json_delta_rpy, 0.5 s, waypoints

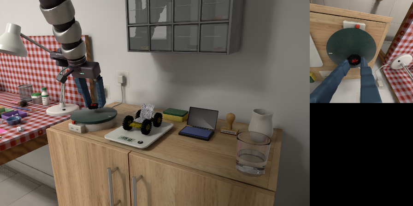R 670 243 82, 35 16 -92, -28 96 6, 43. Camera 38 -436 343, 83 49 -29, 50 -86 -2

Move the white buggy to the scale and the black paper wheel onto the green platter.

{"arm": {"position": {"x": -2.3, "y": -3.3, "z": -3.7}, "grip": 0.35}}
